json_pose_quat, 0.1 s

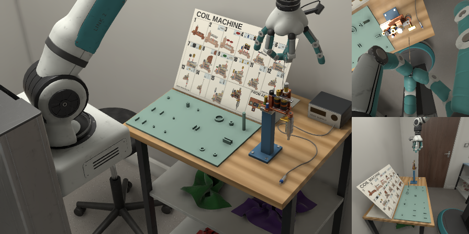R 641 -180 378, 0 1 -100, -96 -28 0, 3, tips 0 -9 132, 89 -29 145, 6 8 133, -6 7 132, -89 -29 145. Base. Camera -444 -944 1162, 54 60 -59, 71 -70 -6
{"arm": {"position": [0.641, -0.180, 0.378], "rotation": [0.002, -0.801, 0.599, 0.002], "gripper": 0.003, "thumb": [0.000, -0.009, 0.132], "index": [0.089, -0.029, 0.145], "middle": [0.006, 0.008, 0.133], "ring": [-0.006, 0.007, 0.132], "little": [-0.089, -0.029, 0.145]}, "base": [0.000, 0.000, 0.000]}

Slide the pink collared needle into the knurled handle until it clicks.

{"arm": {"position": [0.642, -0.184, 0.376], "rotation": [-0.001, -0.801, 0.599, 0.002], "gripper": 0.000, "thumb": [0.000, -0.004, 0.129], "middle": [0.003, 0.003, 0.129], "ring": [-0.003, 0.005, 0.129]}}
